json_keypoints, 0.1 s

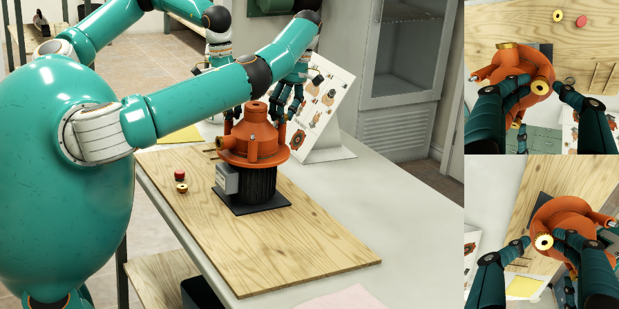R 544 -44 233, -19 -1 -98, -88 -44 18, 35, tips 0 -26 145, 12 25 147, -12 26 147. L 421 27 233, 10 -17 -98, 9 98 -16, 35, tips 0 26 145, 12 -26 147, -12 -26 147. Base. Camera -228 -1359 813, 39 82 -42, 91 -42 4
{"right": {"points": [567.4, -42.6, 350.8, 568.0, -31.5, 228.3, 520.0, -55.7, 238.0], "thumb": [0.0, -26.3, 145.4], "index": [11.5, 25.3, 147.0], "middle": [-11.5, 25.6, 147.0]}, "left": {"points": [409.0, 46.9, 351.0, 423.4, 53.9, 229.0, 418.6, 0.1, 237.6], "thumb": [0.0, 26.2, 145.5], "index": [11.5, -25.5, 146.7], "middle": [-11.5, -25.8, 147.2]}, "base": [0.0, 0.0, 0.000]}

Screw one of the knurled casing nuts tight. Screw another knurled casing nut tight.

{"right": {"points": [567.1, -42.3, 351.1, 565.4, -32.4, 229.0, 522.1, -54.2, 237.8], "thumb": [0.0, -22.3, 145.4], "index": [11.5, 20.3, 147.0], "middle": [-11.5, 20.6, 147.0]}, "left": {"points": [408.8, 46.9, 351.2, 423.1, 51.5, 229.6, 418.6, 2.6, 237.3], "thumb": [0.0, 22.2, 145.5], "index": [11.5, -21.5, 146.7], "middle": [-11.5, -20.8, 146.1]}}
